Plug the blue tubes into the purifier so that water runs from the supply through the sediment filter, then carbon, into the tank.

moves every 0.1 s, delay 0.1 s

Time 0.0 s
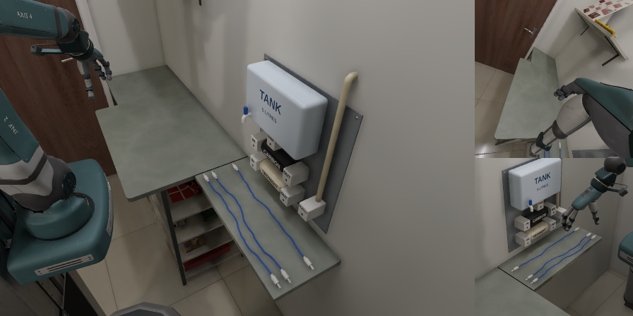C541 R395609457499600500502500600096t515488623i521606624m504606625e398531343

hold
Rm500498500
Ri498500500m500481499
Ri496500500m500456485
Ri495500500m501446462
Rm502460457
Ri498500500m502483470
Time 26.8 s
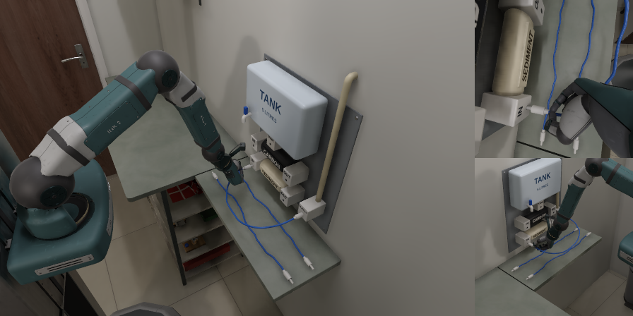C541 R502708469528548583519582446000t517536607i519551609m507545563e453580416

R501501501
R502501503
R505500504
R508499506
R512499507500501500500
R512500508
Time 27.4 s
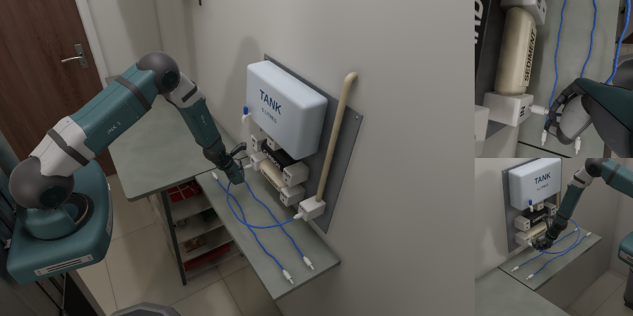C541 R504708471528548583519582446000t517536607i519551609m507545563e453581416

R513498509
R513500510
hold
R512499510t504525483
hold
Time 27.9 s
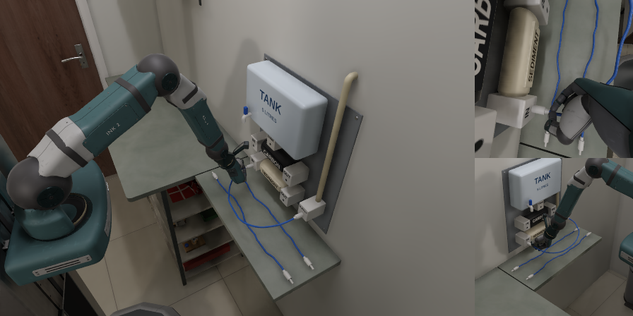C541 R505708471528549583518582446000t517536606i519551608m507545563e454582416

hold
R507499506t503523485i505478483
R503500503t503522486i505479484
R498500500t503521486i505480484
R494500499t503521487
R494501499i505481485
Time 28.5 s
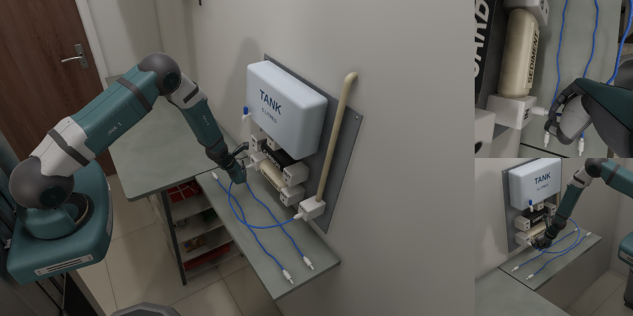C541 R505708471529548583518582446000t517536607i519551609m507545563e454581416

Rt503520488i504482486
R496501499499499500500
hold
Ri504482485
hold
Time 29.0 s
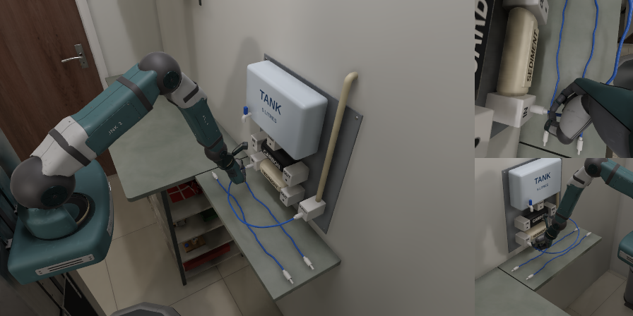C541 R504708471528548583519582446000t517536607i519551609m507545563e453581416

Rt503519487
R498501498t502513491i503490490m500500502
R499501498t501500498i500505497m500499506
Rt500490499i498517499m500499510
Rt500487500i498518499
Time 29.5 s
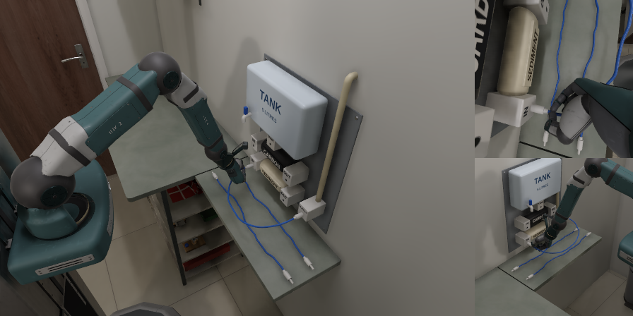C541 R504708471528548583519582446000t518536606i519554607m507544567e453581416

Rt499488501i498513501m499500505
R500499499t499496500i499504500m499500503
R499495496499496497500m500500503
R496490493498491493500t500501500
R489484492497484489500m500500501
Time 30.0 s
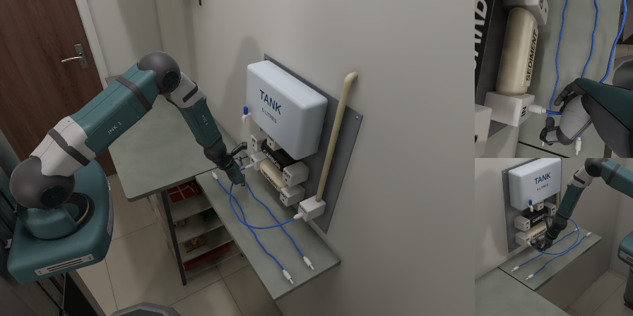C541 R503706469524548584526580446017t517524606i517569607m506543575e453578415

R482481494496478486500m500500499
R474482499495474483500
R468486505495473482500
R465494510495472482500
R466500514494472482500
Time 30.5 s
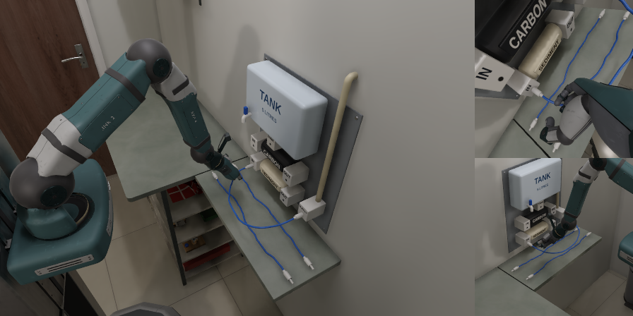C541 R490698469503551586565564460017t517525607i517569607m506543575e448571415

R469508516494472481500
R472514516494473480500
R478522514494474479500
R486528512494475478500
R497534508493478477500
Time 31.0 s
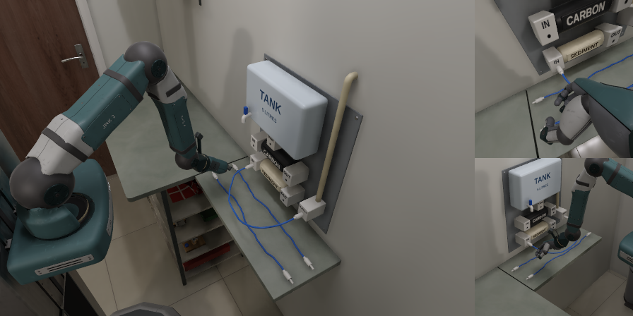C541 R476706476483564575595531495017t517525607i517569607m506543574e446581423

R506536504494481477500
R510531500495486480500
R509522499496490485500
R505511499497495492500
R502504499
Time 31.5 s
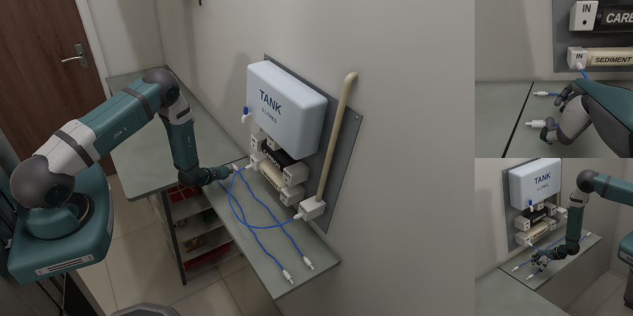C541 R479722477488576563598498520017t517525607i517569607m506543574e450597426

hold
hold
hold
hold
R498510503500499500500t500502499i500498499
R497521506t500509497i501492497m500500497
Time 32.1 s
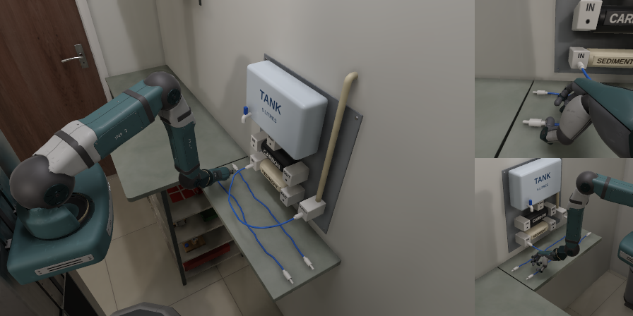C541 R479725478488577563598498521015t517526606i517568607m506543574e450599426

R497525505t500505500i500496501m500501500
R498522503t500501500i500499500m500500501
R499513501t501508497i501492497m500500499
R500505500t500499500i500497499m500499500
Rt501508497i502490496m500500498
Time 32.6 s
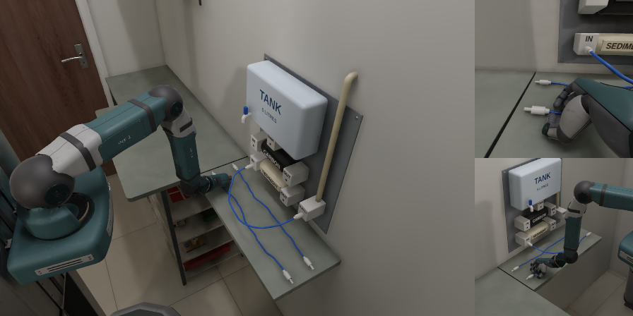C541 R478733479488577563598498522004t517533604i518560605m506543573e450608428

R501500499500500500500t501499501i500500501m500500501
Rt501507498i501494499m500500499
Rt500500503i500499504m500500502
Rt499501502
Rt499501502i499498502
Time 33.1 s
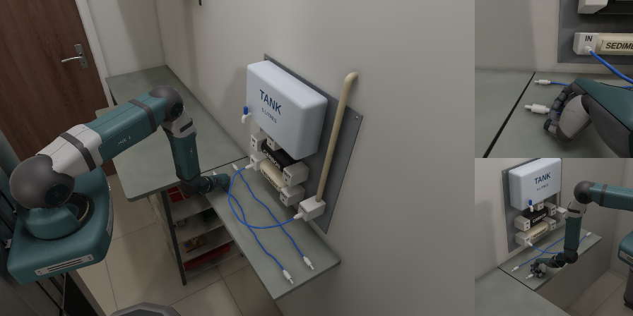C541 R478733479488577563598498522000t518537606i519556608m506543574e450608428

Rt500503501i500496500
Ri501495500
Rt500504500i501495499
Rt500502499i501496498
Rt501513492i502488491m500500498
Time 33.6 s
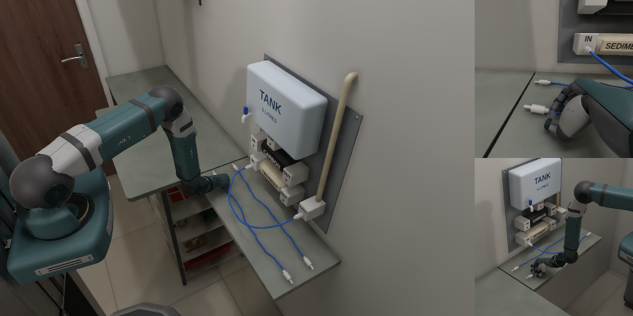C541 R478732479488577563598498522000t518538607i519554609m506543574e450607428

Rt502521485i504480484m500500497
Rt503523483i505478482m500500497
R500500500t502519487i504482486m500500497
Rt502518488i504482487m500500497
Rm500500497
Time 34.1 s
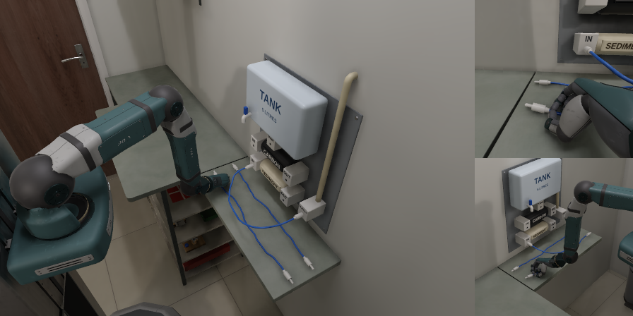C541 R478732479488577563598498522000t518539607i519554609m507543570e450607428

Rt502519487i504482486m500500497
Ri504481486m500500497
Rm500500497
Rt502520486i504480485m500500497
hold
Rt503521485i505480484m500501498
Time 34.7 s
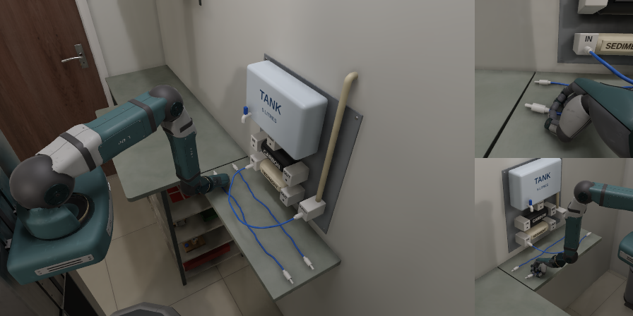C541 R478732479488577563598498522000t518539607i519554609m507543564e450607428

Ri505479484
Rt503522484i505479483m500501499
hold
Rt503523483i505478482
R499495499502503504500
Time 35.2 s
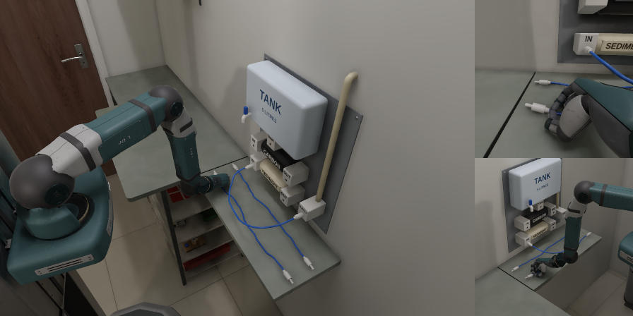C541 R478732479488577563598498522000t518539607i519554609m507545563e450607428

R497487498504507509500t503524482i505478481
R493475495506512516500i505477481
R490463491508517522500
R492456488509522525500
R497453486509524526500
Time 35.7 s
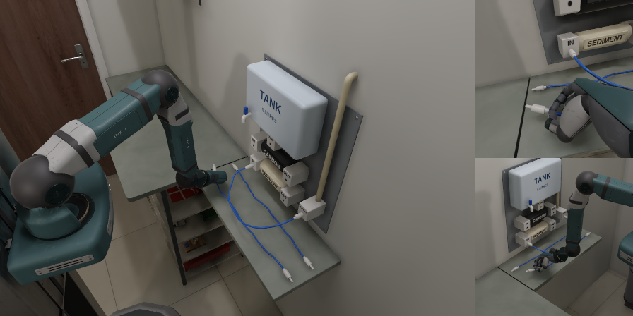C541 R474715475484562577595531494000t518539607i519553609m507545563e448591426

R505453485508526525500
R512454485508528524500
R521457486508529523500
R529459488507530522500
R536464492507530520500
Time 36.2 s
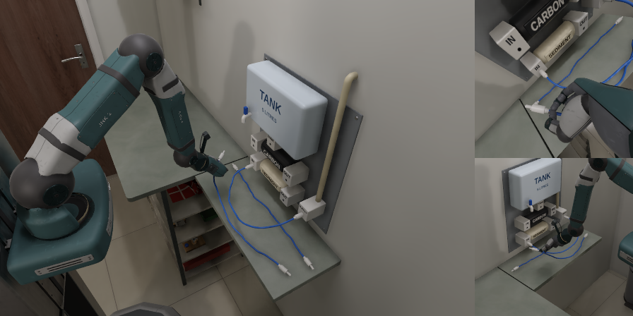C541 R483693469502547588565566463000t518539607i519553609m507545563e444567414

R539469495507529518500
R534478499505524515500
R525487501504518511500
R514494501502510506500
R506499500501504502500
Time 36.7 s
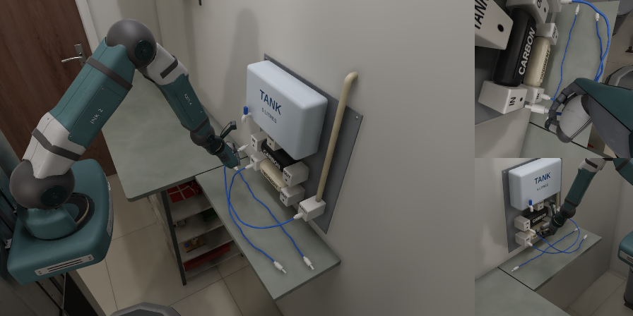C541 R499683468526543587530582451000t518539607i519553609m507545563e444560408

hold
hold
hold
R501498500497501504500
R502497501494502508500
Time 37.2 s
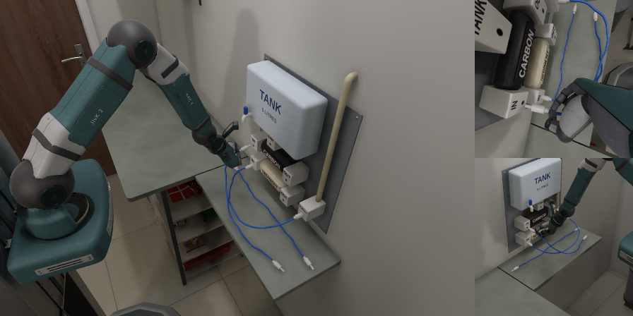C541 R499683468526545586528582449000t518539607i519553609m507545563e444560407

R504496502492503509500
R503497502493503509500
R502498501495502506500
hold
hold
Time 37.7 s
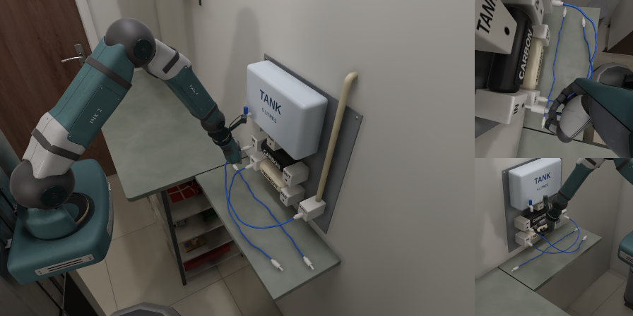C541 R500682469523556580516579441000t518539607i519553609m507545563e444560407

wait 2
R501499501
R503499501
R504499501
R504500502
R503500502
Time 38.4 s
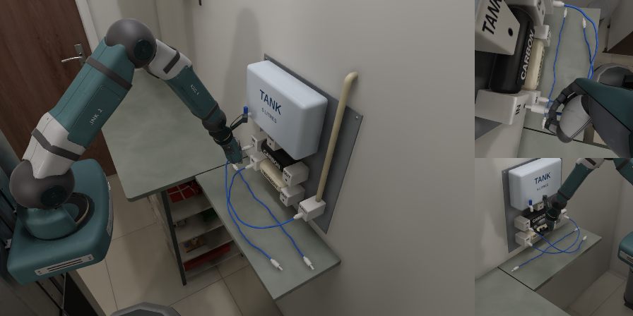C541 R501682469523556580516579441000t518539607i519553609m507545563e444560407

R502500501
hold
hold
R501501501
R502502503
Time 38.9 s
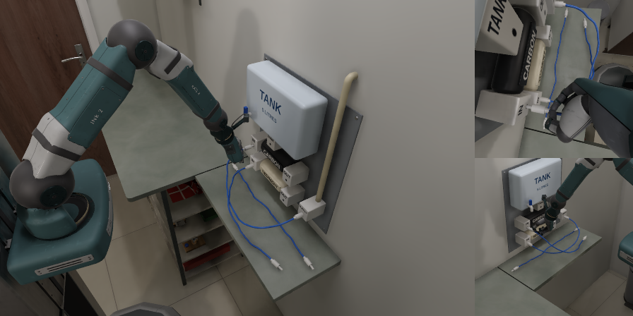C541 R502682470523556580516579441000t518539607i519554609m507545563e445561407

R505501505
R508500506t503522484i505478483
R511499507501501500500t503520486i505480485
R514498509t502519487i504481486m500500501
R514499509t503519487
